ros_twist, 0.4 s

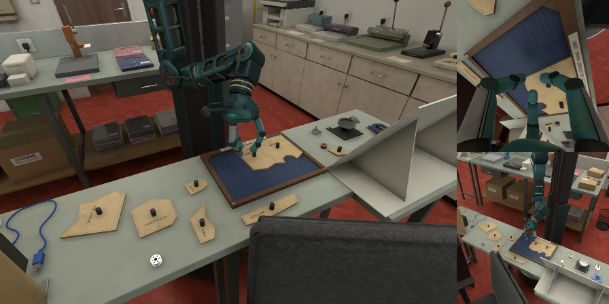R 217 285 66, 9 14 -99, -97 24 -6, 29, tips 0 -23 152, 20 11 152, -20 12 152. Base. Camera 750 432 463, -75 -28 -60, -33 94 -3

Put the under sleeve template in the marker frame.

twist: {linear: {x: 0.218, y: -0.129, z: 0.024}, angular: {x: 0.34, y: -0.21, z: -0.74}}
gripper: {position: 0.029}
thumb: {thumb_x: 0.000, thumb_y: 0.000, thumb_z: 0.000}
index: {index_x: 0.000, index_y: 0.000, index_z: 0.000}
middle: {middle_x: 0.000, middle_y: 0.000, middle_z: 0.000}
cmd_vel: {linear: {x: 0.000, y: 0.000}, angular: {z: 0.000}}
